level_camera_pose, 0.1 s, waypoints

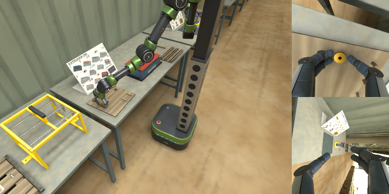R 446 600 2019, 11 34 93, 4 -94 34, 50, tips 0 -34 145, 12 33 147, -12 33 146. L -338 967 944, 0 100 0, -93 0 38, 36, tips 0 27 145, 12 -26 146, -12 -26 147. Base. Camera 1846, 1 68 73, 100 -1 0
R612650755511534593504406534050t500500500i500500500m500500500 L416742486500600500407500538036t500500500i500500500m500500500 B500500500

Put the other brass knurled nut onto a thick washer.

R611650755510534593504406534050 L416742486500600500408500539026t500493500i500508500m500508500 B500499500
